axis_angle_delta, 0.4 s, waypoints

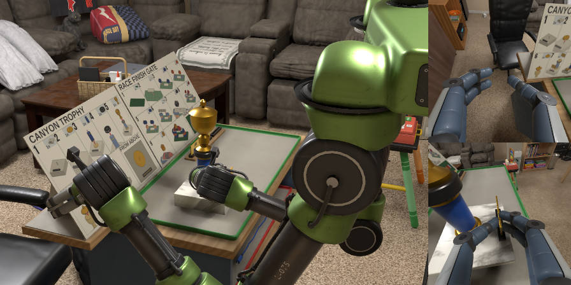R 468 -337 887, -6 -89 -44, -100 6 2, 0, tips 0 -7 145, 12 7 146, -12 8 146. L 646 119 1030, 80 -15 -58, -18 -98 0, 26, tips 0 22 145, 12 -21 146, -12 -21 146. Base. Camera -16 938 1614, 34 -85 -41, -93 -37 -1

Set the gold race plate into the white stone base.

right position: 0.1 0.1 -0.1; rotation: -0.06 0.14 -0.99 0.2; thumb: 0.0 1.2 -0.6; index: 0.0 -1.2 -0.6; middle: 0.0 -1.0 -0.4
left position: 0.0 0.0 0.0; rotation: 0.87 -0.50 0.00 0.1; gripper: 2.6; thumb: 0.0 0.0 0.0; index: 0.0 -0.1 0.0; middle: 0.0 0.0 0.0
base: 0.0 0.0 0.0
